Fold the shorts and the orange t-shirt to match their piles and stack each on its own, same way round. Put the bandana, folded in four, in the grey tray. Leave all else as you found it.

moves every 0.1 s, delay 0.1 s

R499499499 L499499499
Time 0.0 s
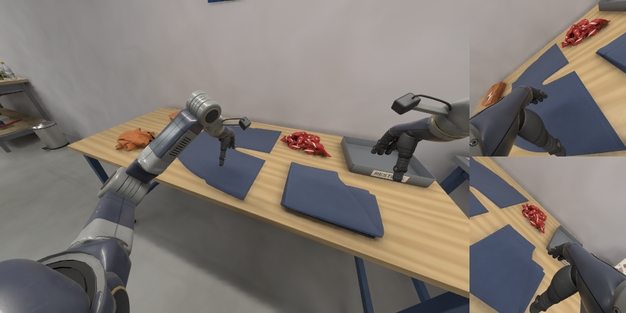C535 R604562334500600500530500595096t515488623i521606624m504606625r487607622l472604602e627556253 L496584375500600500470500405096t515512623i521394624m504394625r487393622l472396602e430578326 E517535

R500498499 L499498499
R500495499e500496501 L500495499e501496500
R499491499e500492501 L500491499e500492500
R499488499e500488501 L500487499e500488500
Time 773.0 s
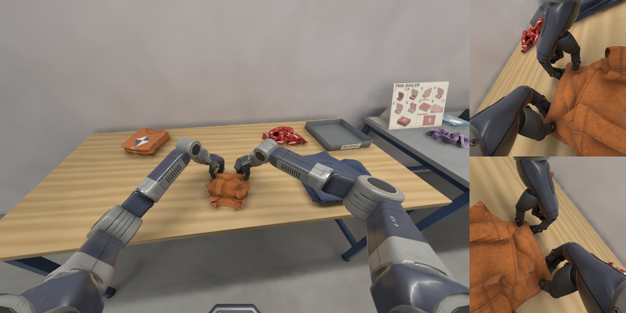C540 R514637378503600496445505583016t515530625i524565626m506558626r490540566l479539559e588582308 L482637380496600496435495424011t515469625i524442627m507444626r490460566l478461560e425603300 E500540

R502503497t500506500i500493500m500493499 L497503497i499504499m500508499
R503503497t499506499i500492499m500492498 L496503497t501487497i498509497m499506497
R503502497t499502499i499491499m500497498 L496503497t503471490i496516494m498512492r500500498l501500498
Rt499504499i499495499m499496498 Lt505459480i493523489m497518487r500500497
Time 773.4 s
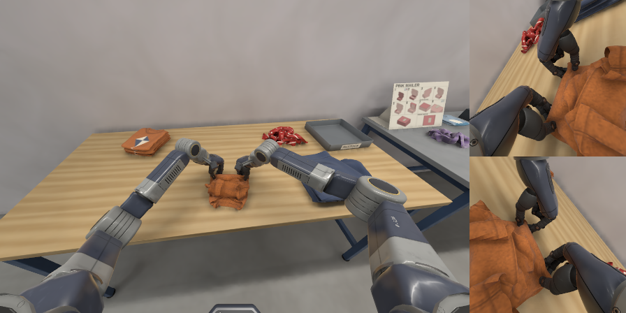C540 R514637377503600496445505583009t516534625i525561627m507554627r490540566l479539559e588582308 L482637379497600496435495424006t515468625i525445627m507448627r490460566l478461560e425604300 E500540

Rt501519494i497489496m498489494r500500499l500500499 Lt506457476i492524488m498521486r500500497l501500497
Rt503533486i496482492m498481490r500500497l500500497 Lt506458477r500500497
Rt505542477i495477489m498477486l501500497 Lr500500497l501500497
Rr500500497 L497503499r500500497
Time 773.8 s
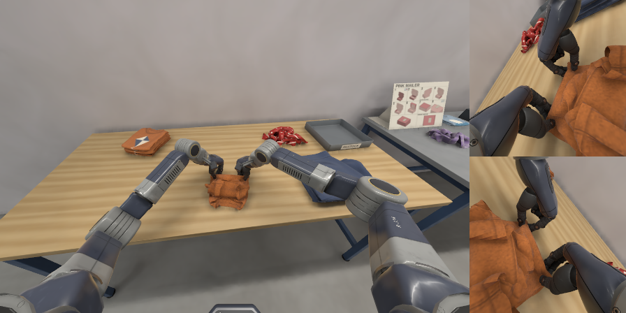C540 R514637377503600496445505583005t516536625i524558626m506553627r490540564l478539558e589582308 L482637379497600496435495424002t515464624i525447626m506447626r490460563l479461557e425604300 E500540

Rr500500497l501501498 Lr500500497l500500498
Rm498476485l500500498 Lr500499497l500500498
Rt505541477m497476485r500500497l500500498 Ll500500498
Rl500500498 L497502499r500499498l500499498
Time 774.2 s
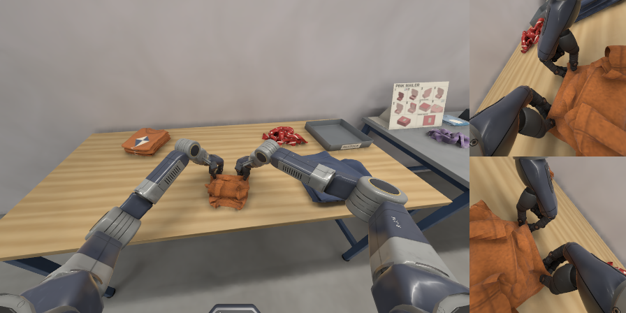C540 R514637377503600496445505583003t516537624i527557626m506553627r490540561l479540555e589582308 L482637379497600496435495424002t515463624i525446626m506447626r490460559l479461554e425604299 E500540

R502498499500500500500r500501497l500501498 L497498499501500500500
R502493498501500501500l500501498 L497493499501499499500r500499499l500499499
R503487497502500501500l500501498 L497486498502499498500l500499499
R503481497503500501500r499501499 L497480497503500498500r499499499
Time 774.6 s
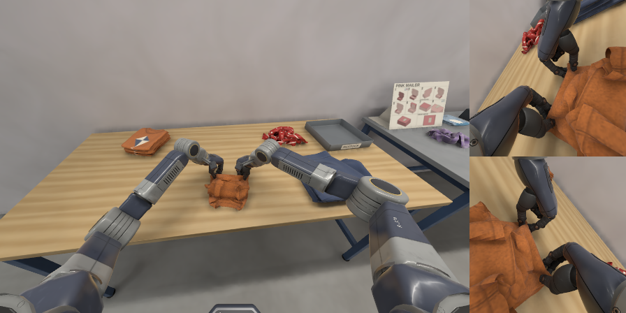C540 R514635376502600496445504583003t517537624i527556626m507554627r491541558l479541552e589582307 L482636378498600497435496424001t515463624i524446626m506447626r490459557l479460552e424604299 E500540

R503478496503500502500l500501499 L497478496504500498500r499499499l500499499
R503478496504501502500r500501499 L497478496504499498500
R503479495505501502500r500501499e510493496 L497478495504499497500i493524488r500499499
R503479494505500503500r500502499e511493495 L497478494504499497500
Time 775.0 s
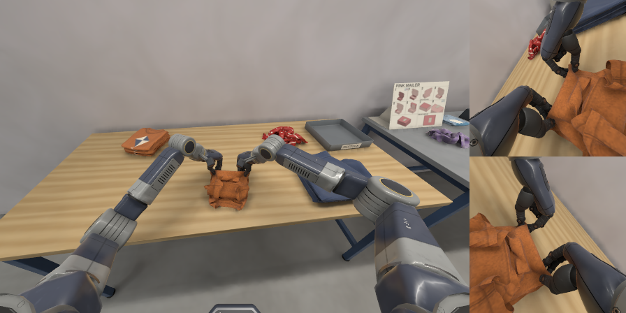C540 R514627375499600501445498584003t517537624i527556626m507554627r490542557l478542551e593580306 L482627377501600501435502424001t515463624i525446626m506447626r490458556l478459551e422604298 E500540

R503479493505500503500m496475485 L497479492504499497500r500499500
R503479492505501503500 L497479491505499497500
R503479490505501503500 L498479490505500497500
R503480489504501503500i492479490 L498480490504500496500
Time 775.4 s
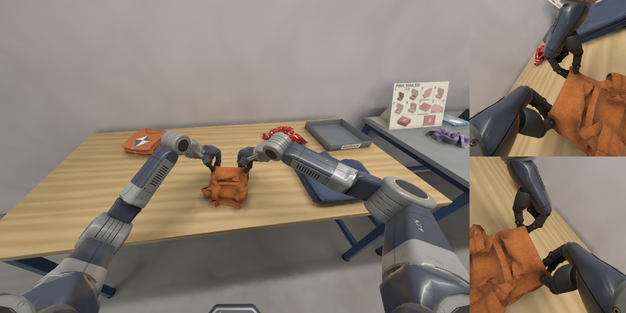C540 R514619372494599508446490583003t517537624i527556626m507554627r490543556l478542551e597578303 L482619374506599508436510424001t515463624i525446626m506447626r490457556l478458551e420605296 E500540

R503483491503501502500 L498484491503499497500t506459477
R503488493503500501500t504541477 L498488493503499498500
R502493496 L497493496
Rm496474484
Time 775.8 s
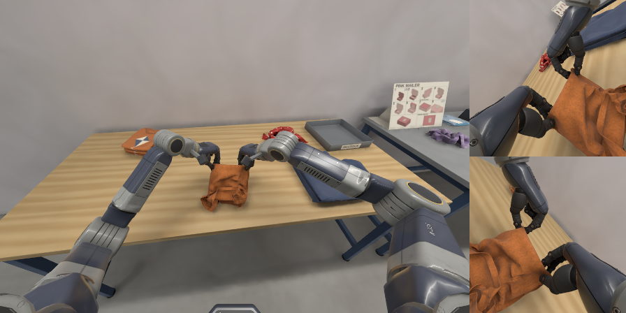C540 R515612369491599514447484583003t517537624i529555625m508554628r490543556l478542551e601578301 L482612371511599513437517424001t515463624i525446626m506447626r490457556l478458551e418606294 E500540

Ri490480491
hold
hold
hold
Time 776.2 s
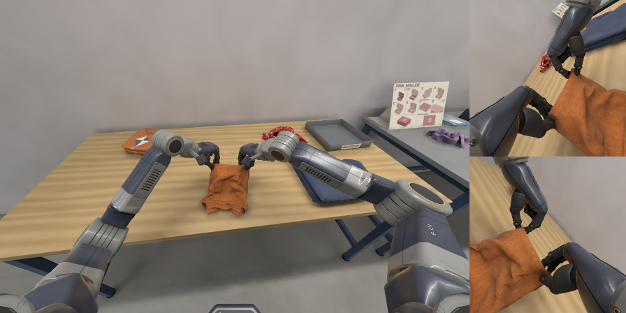C540 R515612369491599514447483583003t517537624i528556626m507554628r490543556l478542551e601578301 L482612371511598513437517424001t515463624i525446626m506447626r490457556l478458551e418606293 E500540

Rt504542477
Ri491479490
hold
R502496498501501500500 L498496498501500500500e496497501
R501490494503501501500i494477489e505498497 L498490495502500499500
R501483490505501503500e509496494 L498482490504499497500
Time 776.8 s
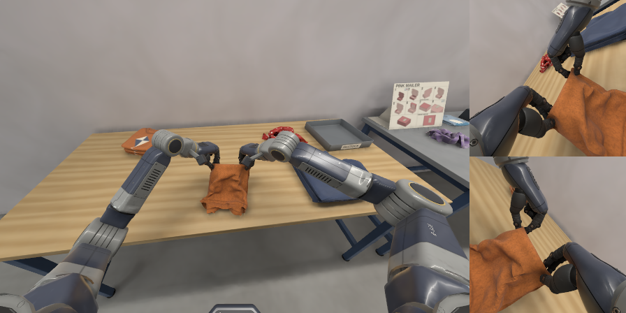C540 R515611368491599514447483583003t516538624i524557626m507554628r490543556l478542551e601578301 L482611370511598514437518424001t515463624i525446626m506447626r490457556l478458551e417606293 E500540

R501475486506501504500 L498474486506499495500
R500470485507501504500 L499470484507499495500
R500468486508501504500 L498468486507499495500
R500469490508501505500 L498469490507499495500
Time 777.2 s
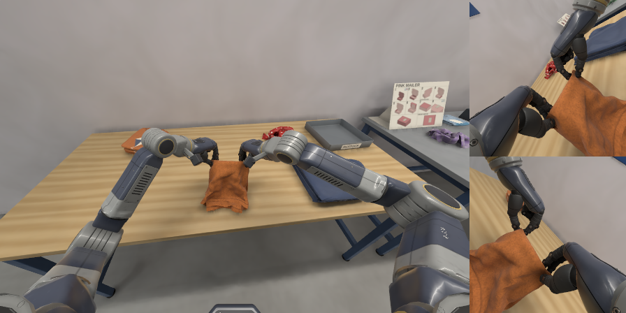C540 R514601364486596523449473582003t516538625i526556626m507554628r490543556l478542551e605576298 L482601366517596521439527425001t515463624i525446626m506447626r490457556l478458551e415607291 E500540

R499469493507501505500e504495497 L498468494507499495500
R499469496507501504500e503491499 L499468496506499495500
R498469497506501503500e502489501 L498468498505500496500
R498468499505501503500 L498468499505500496500
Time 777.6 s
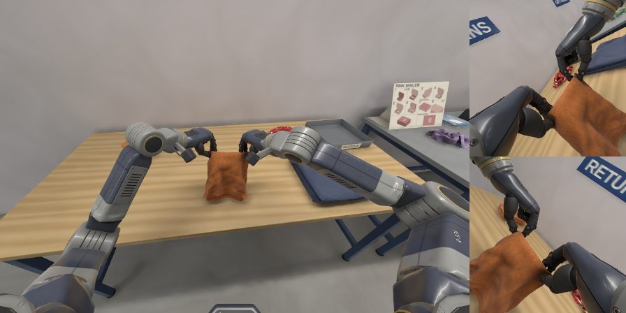C540 R514588361480592534453461579003t516538624i526556626m507554628r490543556l478542551e607574297 L482588363524592531443539428001t515463624i525446626m506447626r490457556l478458551e414605292 E500540

R498467499505501503500 L498467500505499496500
R499468500505502503500 L498468500505499496500
R499468501505502503500m496473483 L498468502504500496500e497483509
R499470502505501503500 L498470503504500497500
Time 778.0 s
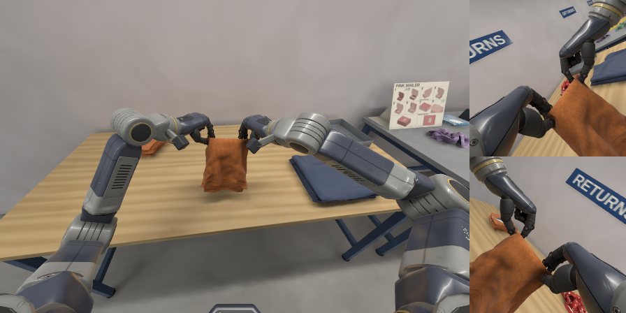C540 R513574362477588541457453577003t516538624i526556626m507555628r490543556l478542551e607569298 L481574364529588538446547430001t515463624i525446626m506447626r490457556l478458551e413600295 E500540

R499477502504501502500 L497476503504500497500
R500485501503501501500e500493501 L498485502
R500493500 L499493501
hold
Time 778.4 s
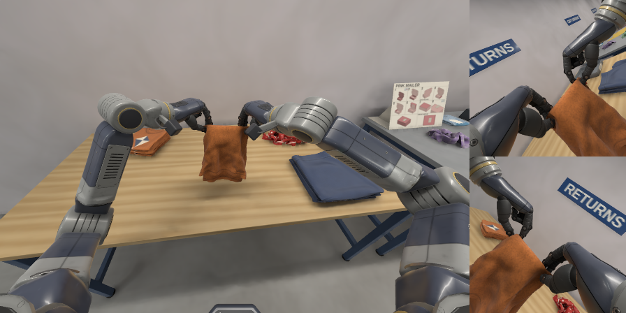C540 R512564363475585547459447575003t516538624i526556626m508555628r490543556l478542551e606565299 L481564366532585541448552433001t515463624i525446626m506447626r490457556l478458551e412595298 E500540

hold
hold
hold
B500503500
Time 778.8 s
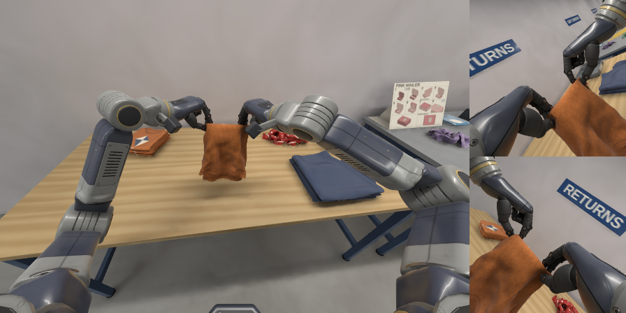C540 R512563363475585547460447575003t516538624i527556626m508555628r490543556l478542551e606564299 L481563366532585541448552433001t515463624i525446626m506447626r490457556l478458551e412594298 E500540

B501510501
R499499499 B503520502
R496499499500500500500 B504530503
B505539503
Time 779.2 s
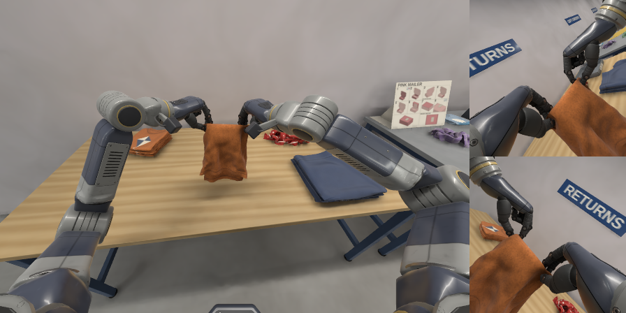C540 R512563363475585547460447575003t516538624i527556626m508555628r490543556l478542551e604564299 L480563366532585542448552433001t515463624i525446626m506447626r490457556l478458551e411594299 E500540

B506548504
B507554505
B507559505
R500499499 B507564505
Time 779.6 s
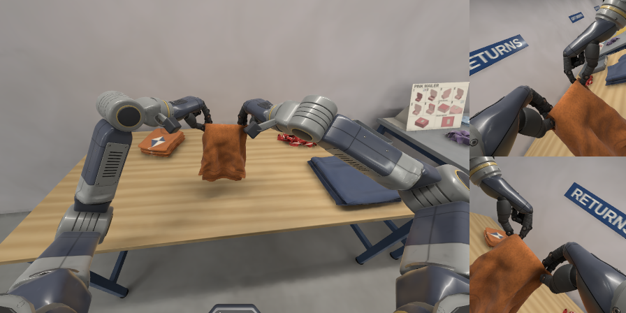C540 R512563363475585547460447575003t516538624i527556626m508555628r490543556l478542551e605564299 L480563366532585541448552433001t515463624i525446626m506447626r490457556l478458551e412594298 E500540

B508567506
B508567506
B508566506
B508565506
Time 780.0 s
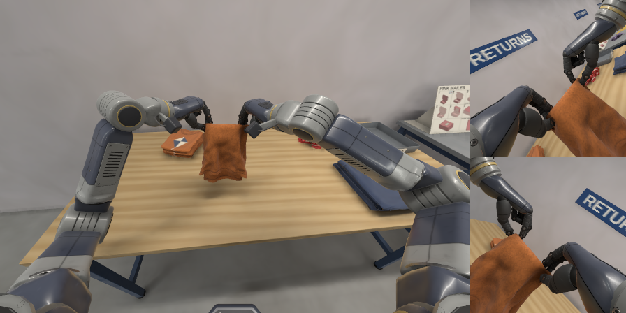C540 R512563363475585547460447575003t516538624i527556626m508555628r490543556l478542551e606564299 L481563366532585541448552433001t515463624i525446626m506447626r490457556l478458551e413594298 E500540

B508562505
B507556505
B506549504
B505542504
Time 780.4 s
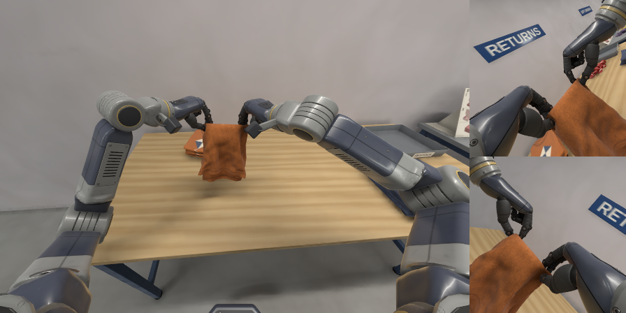C540 R512563363475585547460447575003t516538624i527556626m508555628r490543556l478542551e607564299 L481563366532585541448553433001t515463624i525446626m506447626r490457556l478458551e413594298 E500540

B504534503
B503524502
B502514501
hold
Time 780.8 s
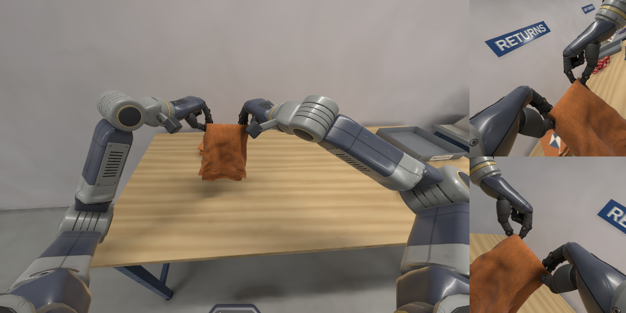C540 R513563363475585547460447575003t516538624i527556626m508555628r490543556l478542551e607564299 L481563366532585541448553433001t515463624i525446626m506447626r490457556l478458551e414594298 E500540

hold
hold
hold
hold
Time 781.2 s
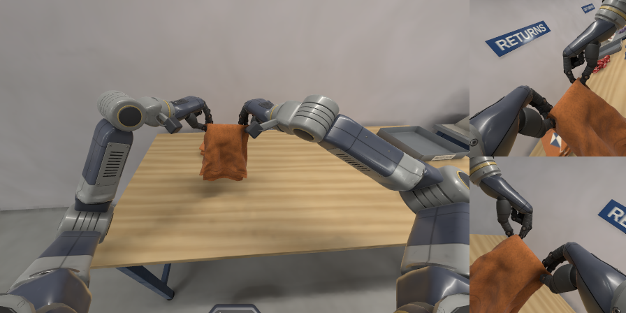C540 R512563363475585547460447575003t516538624i527556626m508555628r490543556l478542551e605565299 L481563366532585541448552433001t515463624i525446626m506447626r490457556l478458551e412594298 E500540

hold
hold
hold
hold
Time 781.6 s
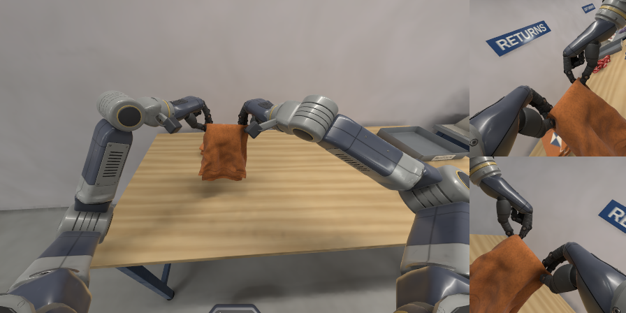C540 R512563363475585547460447575003t516538624i527556626m508555628r490543556l478542551e606564299 L481563366532585541448552433001t515463624i525446626m506447626r490457556l478458551e413594298 E500540

hold
hold
hold
hold
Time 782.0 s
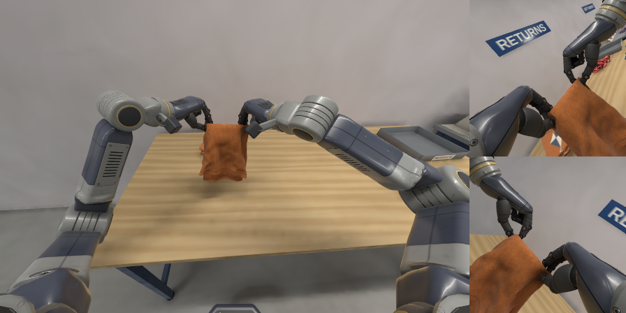C540 R512563363475585547460447575003t516538624i527556626m508555628r490543556l478542551e606564299 L481563366532585541448552433001t515463624i525446626m506447626r490457556l478458551e412594298 E500540

hold
hold
hold
hold
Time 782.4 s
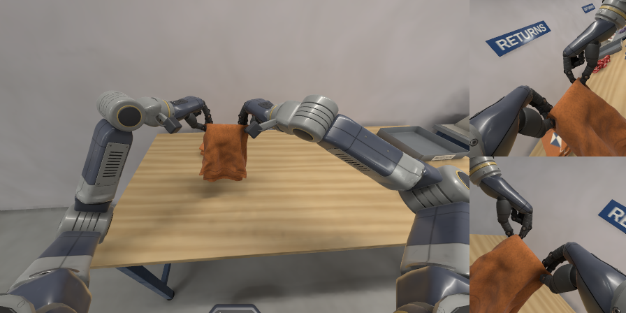C540 R512563363475585547460447575003t516538624i527556626m508555628r490543556l478542551e606564299 L481563366532585541448552433001t515463624i525446626m506447626r490457556l478458551e412594298 E500540

hold
hold
hold
hold
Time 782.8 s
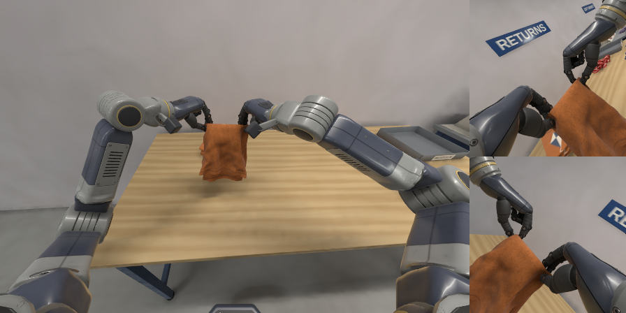C540 R512563363475585547460447575003t516538624i527556626m508555628r490543556l478542551e606564299 L481563366532585541448552433001t515463624i525446626m506447626r490457556l478458551e412594298 E500540

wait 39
R500495499e499497501 L500495499e500496500
R500488499e499489501 L500488499e500489500
R500480498e500482500 L500480498e501482501
R500475498e499478501 L500475498e501477502
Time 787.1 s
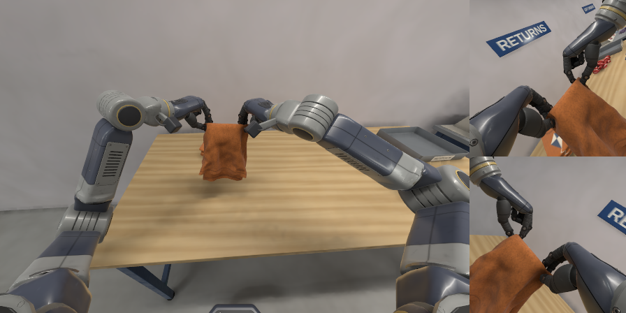C540 R512563363475585547460447575003t516538624i526556626m508555628r490543556l478542551e606564299 L481563366532585541448552433001t515463624i525446626m506447626r490457556l478458551e412594298 E500540

R500474498e499477501 L500474499e500476502
R500477499e499479501 L500477499e500478501
R501479499e500481500 L499479499e501480500
R501479499e500480500 L499479499e501480500
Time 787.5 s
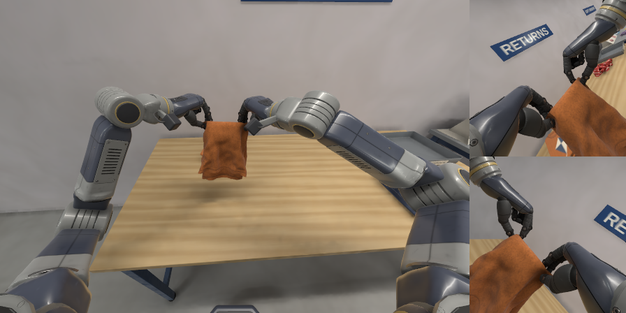C540 R512561363475585547460447575003t516538624i526556626m508555628r490543556l478542551e605563299 L481561366532585541448552433001t515463624i525447626m506447626r490457556l478458551e412593299 E500540

R500482498e500482500 L500482499e500482499
R500489498e500488500 L500489498e500488497
hold
hold
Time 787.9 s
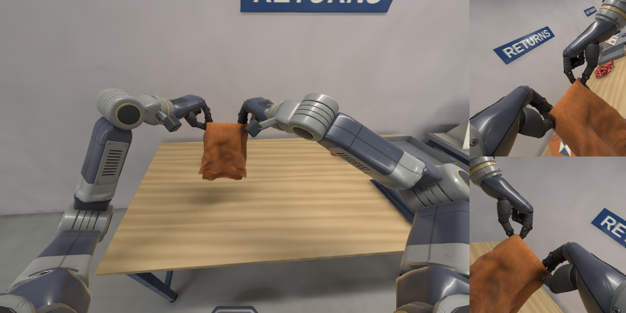C540 R512563363475585547460447575003t516538624i526556626m508555628r490543556l478542551e606564299 L481563366532585541448552433001t515463624i525446626m506447626r490457556l478458551e412594299 E500540

hold
hold
hold
hold
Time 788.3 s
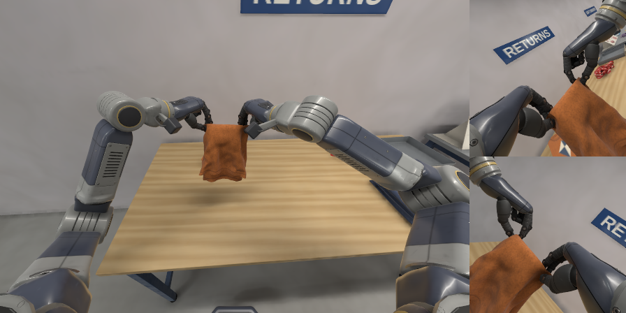C540 R512563363475585547460447575003t516538624i527556626m508555628r490543556l478542551e606565299 L481563366532585541448552433001t515463624i525446626m506447626r490457556l478458551e412594298 E500540

B504502498
L500499499 B513509492
B524517485
B535524479
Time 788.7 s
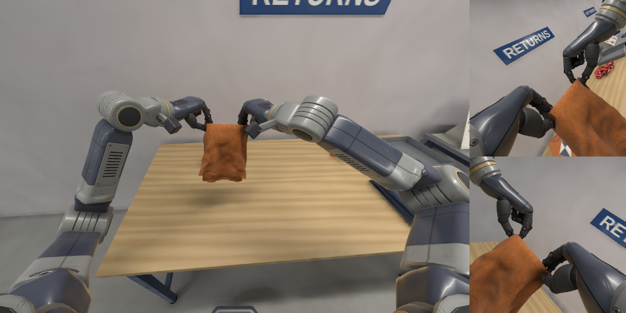C540 R512563364475584547460446574003t516538624i527556626m508555628r490543556l478542551e605565301 L480562366532585542448553433001t515463624i525446626m506447626r490457556l478458551e411594300 E500540

B543529474
B547531472
B546530472
B541527475
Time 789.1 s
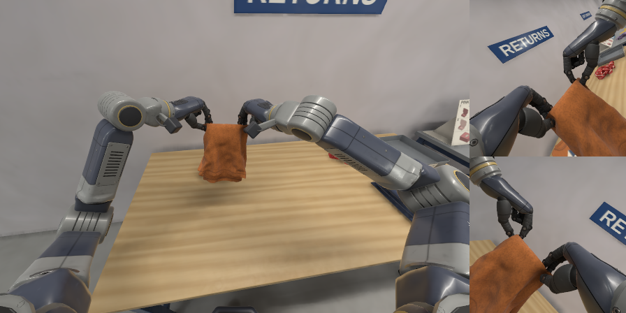C540 R512564364475585547460447575003t516538624i527556626m508555628r490543556l478542551e606565299 L481563367532585541448552433001t515463624i525446626m506447626r490457556l478458551e413594298 E500540

B533523479
B523516486
B511507493
hold
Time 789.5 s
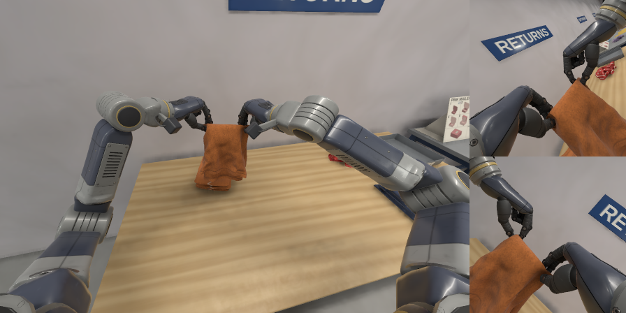C541 R512563362475585547460447575003t516538624i527556626m508555628r490543556l478542551e607564298 L481563365532585541448552433001t515463624i525446626m506447626r490457556l478458551e413594297 E500540

hold
hold
hold
hold
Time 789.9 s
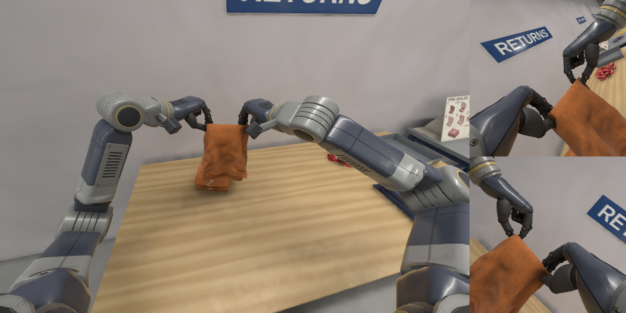C540 R512563363475585547460447574003t516538624i527556626m508555628r490543556l478542551e605565300 L481562366532585542448553433001t515463624i525446626m506448626r490457556l478458551e412594299 E500540

hold
hold
hold
hold
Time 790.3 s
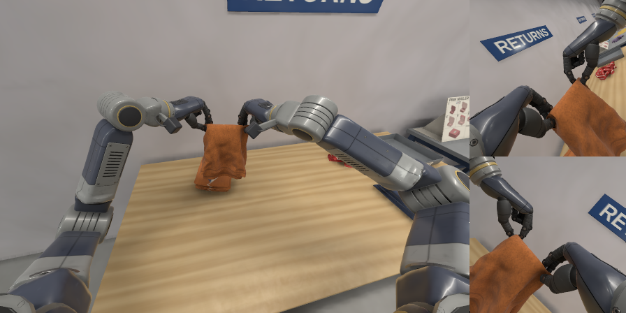C540 R512563363475585547460447575003t516538624i527556626m508555628r490543556l478542551e606565299 L481563366532585541448552433001t515463624i525446626m506448626r490457556l478458551e413594298 E500540

hold
hold
R499500500 L500500501
R498500505501500501500 L498500505501500499500
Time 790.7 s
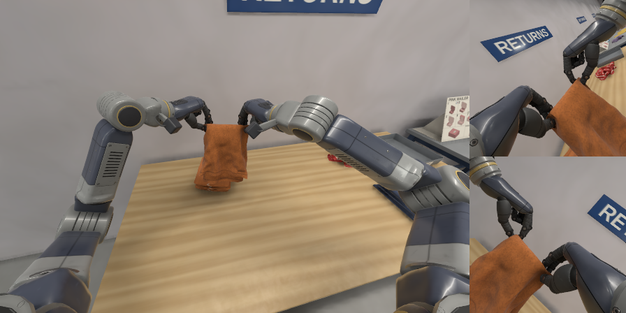C540 R512563363475585547460447575003t516538624i527556626m508555628r490543556l478542551e606565299 L481563366532585541448552433001t515463624i525446626m506448626r490457556l478458551e412594298 E500540

R496500512503500501500 L495499511503500498500
R493500520505500502500 L492500520504500497500
R490500526506501503500 L490500527505501496500
R489500528506501504500e487508509 L488500530506501495500
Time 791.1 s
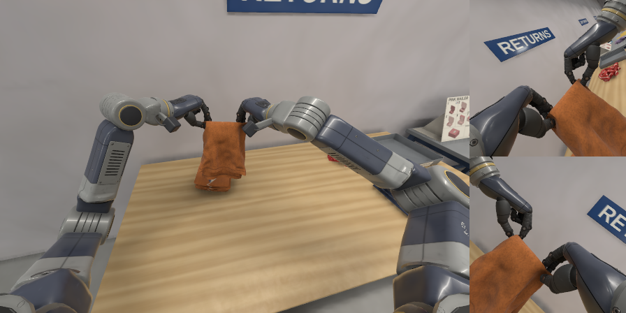C540 R510563369474583550461444573003t516538624i527556626m508555629r490543556l478542551e603567301 L479563372534583544449556435001t515463624i525446626m506447626r490457556l478458551e413596298 E500540

R490499528506500504500 L488500529506500495500
R491499528507500503500 L489500528506500496500
R491500528507501503500 L490500528506500496500
R490499528507501504500 L489500529506500495500
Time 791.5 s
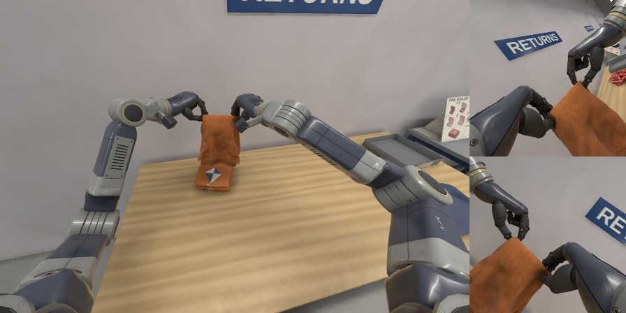C540 R506564382470577557464436568003t516538624i527556626m508555629r490543556l478542551e598571305 L474564385540577550452564440001t515463624i525446626m506447626r490457556l478458551e416598298 E500540

R490499529507501504500 L489500529506500495500
R490499529507501504500e481509509 L489500529506500495500
R490500527507500504500e482507508 L490500527506501496500
R492499522506500503500 L491499522505500497500
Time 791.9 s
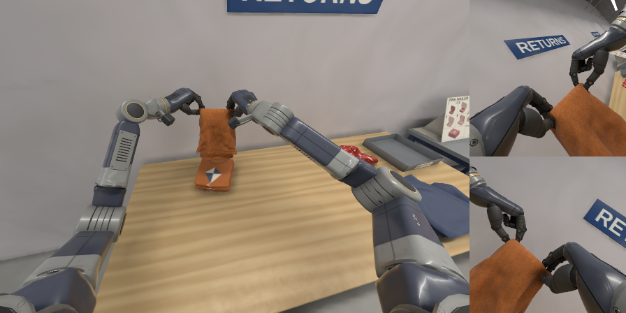C540 R501564395467570564468428562002t516538624i527556626m508555629r490543556l478542551e590575309 L470563399546569556457572446001t515463624i525446626m506447626r490457556l478458551e419597300 E500540

R495498515504500502500 L494498515504500497500
R498498507 L497499507
R500499501502500501500
hold
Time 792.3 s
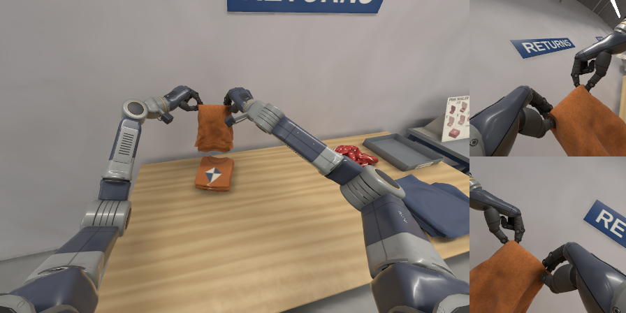C540 R498563403466565568470424558002t516539624i527556626m508556629r490543556l478542551e585576310 L467563406549564559460577450001t515463624i525446626m506448626r490457556l478458551e422596302 E500540

hold
hold
hold
hold
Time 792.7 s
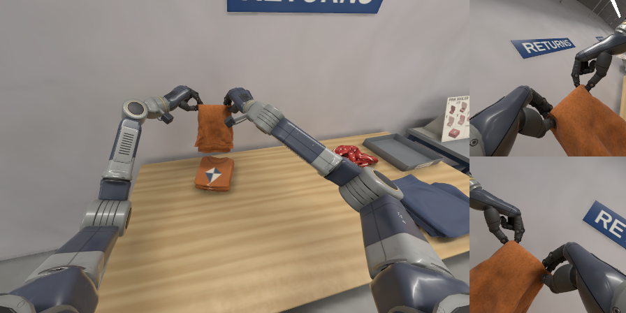C540 R498563403465564568471423557002t516539624i527556626m508556629r490543556l478542551e585577310 L467563407549564559460577450001t515463624i525446626m506448626r490457556l478458551e422596303 E500540

hold
hold
hold
hold
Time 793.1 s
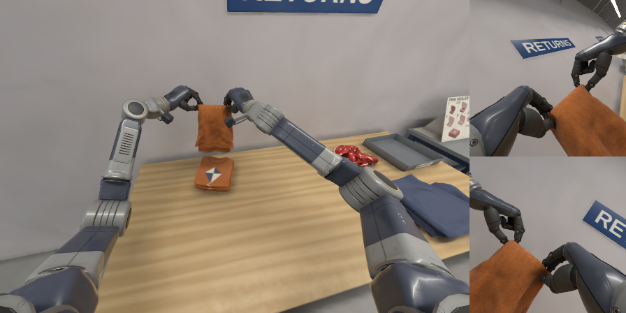C540 R498564403465564568471423557002t516539624i527556626m508556629r490543556l478542551e585577310 L467563406549564559460577450001t515463624i525446626m506448626r490457556l478458551e422596303 E500540

hold
hold
hold
hold
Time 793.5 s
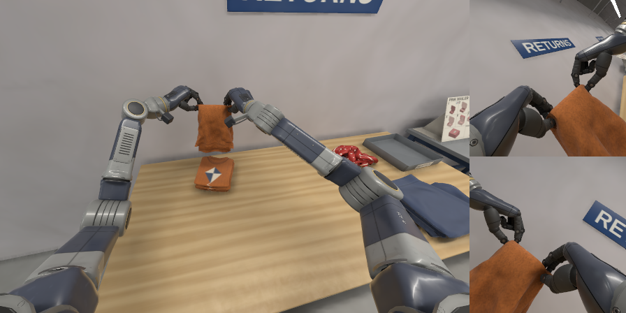C540 R498564403465564568471423557002t516539624i527556626m508556629r490543556l478542551e585577310 L467563406549564559460577450001t515463624i525446626m506448626r490457556l478458551e422596303 E500540

hold
hold
hold
hold
